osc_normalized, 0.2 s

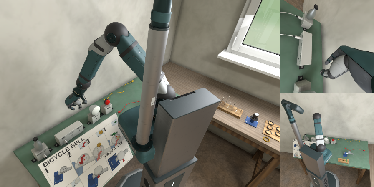R 451 335 164, 16 -28 -95, 40 90 -20, 12, tips 15 28 125, 15 66 125, 6 44 74. Camera -432 452 953, 66 -43 -61, -49 -87 9

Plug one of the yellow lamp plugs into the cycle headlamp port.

[0.198, -0.215, 0.008, 0.050, -0.010, -0.201, 0.76, 0.000, 0.000, 0.000, 0.000, 0.000, 0.000, 0.000, 0.000, 0.000]
